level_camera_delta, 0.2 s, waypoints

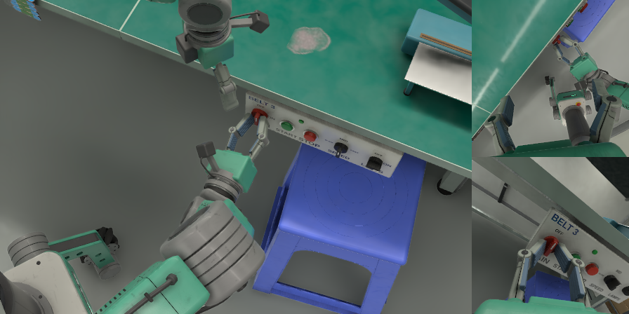R 39 1108 561, 42 0 91, 84 -37 -39, 18. L -40 948 568, 0 100 0, 49 0 -87, 116. Camera 1770, 0 91 40, 100 0 0

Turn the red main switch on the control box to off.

R501499502497500494494 L500500500
